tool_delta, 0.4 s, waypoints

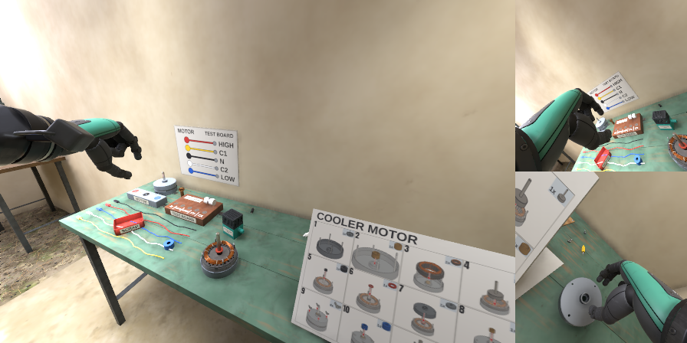R 634 419 187, 0 100 1, 25 -1 97, 48, tips 15 15 124, 24 78 125, 6 78 125, -10 40 66, -21 39 60. L -259 127 358, 5 82 56, -7 57 -82, 19, tips 15 -23 124, 15 -71 125, 7 -43 74, -10 -41 66, -21 -39 60. Base. Camera 1368, 0 37 93, 100 -1 0

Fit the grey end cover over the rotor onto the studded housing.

R498502513500501500499t500500500i500500500m500500501r500500500l500499499 L500500500t500499500i500501500m500500500r500500500l500500500 B500500500
